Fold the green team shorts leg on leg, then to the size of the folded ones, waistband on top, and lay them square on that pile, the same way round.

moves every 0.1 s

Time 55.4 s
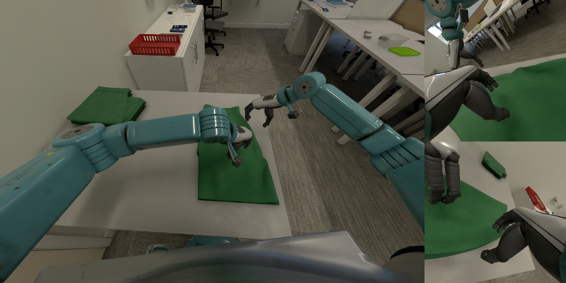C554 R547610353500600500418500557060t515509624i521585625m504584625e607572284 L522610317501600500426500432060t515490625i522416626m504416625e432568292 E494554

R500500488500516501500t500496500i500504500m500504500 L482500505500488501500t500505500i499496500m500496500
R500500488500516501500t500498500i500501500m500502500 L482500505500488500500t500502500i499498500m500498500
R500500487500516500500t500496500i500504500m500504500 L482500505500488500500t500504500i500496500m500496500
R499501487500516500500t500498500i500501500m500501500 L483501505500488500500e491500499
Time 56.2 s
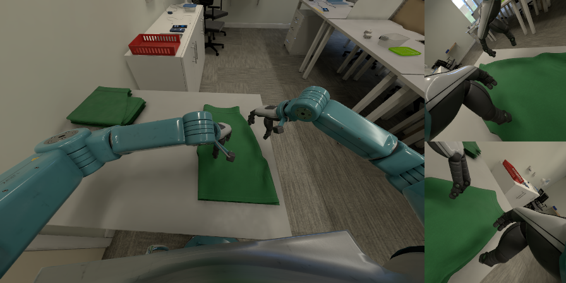C554 R546610342500600500453500588073t515503624i522591625m504591625e614574275 L507611322500600500455500411075t515498625i521408626m504408625e424570290 E494554

R498502485499516500500t500496500i500504500m500504500e501503496 L486502506500488500500t500503500i500497500m500497500
R498502485499516500500t500498500i500501500m500501500 L486502507500487500500t500503500i500497500m500497500
R498502485500516500500t500496500i500504500m500504500 L486502507500487500500t500503500m500497500
R498503484500515500500t500498500i500502500m500502500 L487503507500488500500t500503500i500497500m500497500
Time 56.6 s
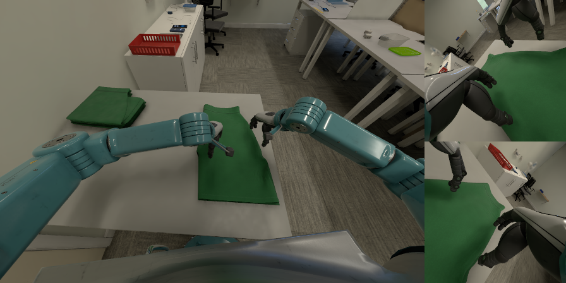C554 R546611335500600500475500597080t515499624i522594625m504594625e613576273 L502611325501600500472500404082t515502625i521405626m504405625e422571289 E494554

R498504484500515500500t500496500i500504500m500504500 L487503507500488500500t500503500m500497500
R497504484500516500500t500499500i500501500m500502500 L488504507500488501500t500503500i500497500m500497500
R497504485500515500500t500497500i499503500m500503500 L490504506500489501500
R497503487500512500500 L492504505500491500500
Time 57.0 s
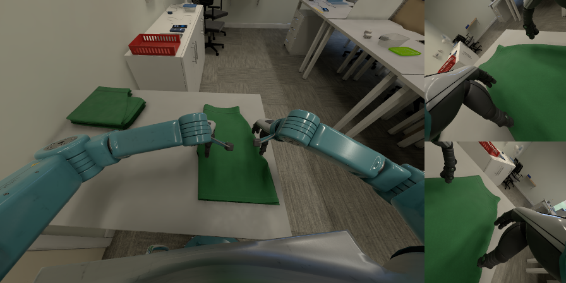C554 R545613329499600501497499600086t515496624i521598625m504597625e610581272 L497613327500600500489500401089t515505624i521401626m504401625e422573288 E494554

R498503490499509499500t500497500i500502500m500502500 L494503504500493500500m500499500
R499502493499506499500 L496502504500495500500
R499501497500503500500m500501500
R500501499 L500500500500499500500
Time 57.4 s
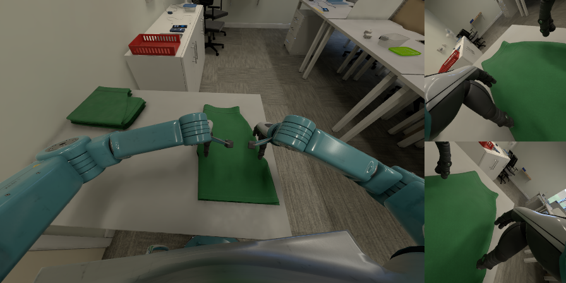C554 R544614326500600500505500600090t515494624i521599625m504599625e608583272 L495614329500600500495500400089t515505624i521401626m504401625e422574287 E494554

hold
L500500500
hold
R500501500 L499502500
R499503500 L498503500
